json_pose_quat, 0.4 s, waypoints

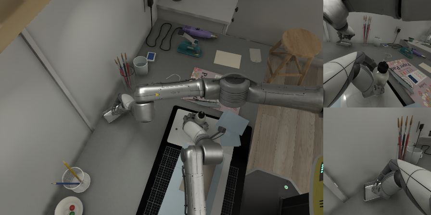R 934 -80 61, 54 32 -78, 51 -86 0, 0, tips 17 39 134, 18 56 134, 7 49 67, -11 46 60. L 556 -168 65, -14 -72 -68, -98 20 0, 42, tips 13 -19 134, 24 -76 136, 7 -77 135, -11 -70 131. Camera 556 290 964, 17 -45 -88, -94 -35 0
{"right": {"position": [0.934, -0.080, 0.061], "rotation": [0.087, -0.911, -0.248, -0.319], "gripper": 0.000, "thumb": [0.017, 0.039, 0.134], "index": [0.018, 0.056, 0.134], "middle": [0.007, 0.049, 0.067], "ring": [-0.011, 0.046, 0.060]}, "left": {"position": [0.556, -0.168, 0.065], "rotation": [0.306, 0.580, -0.711, 0.253], "gripper": 0.042, "thumb": [0.013, -0.019, 0.134], "index": [0.024, -0.076, 0.136], "middle": [0.007, -0.077, 0.135], "ring": [-0.011, -0.070, 0.131]}}

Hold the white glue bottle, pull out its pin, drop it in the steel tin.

{"right": {"position": [0.937, -0.082, 0.035], "rotation": [0.085, -0.911, -0.244, -0.322], "thumb": [0.016, 0.050, 0.130], "index": [0.020, 0.046, 0.131], "middle": [0.007, 0.049, 0.068]}, "left": {"position": [0.557, -0.166, 0.065], "gripper": 0.044, "thumb": [0.013, -0.018, 0.134], "index": [0.024, -0.078, 0.136], "middle": [0.007, -0.079, 0.135], "ring": [-0.011, -0.072, 0.131]}}
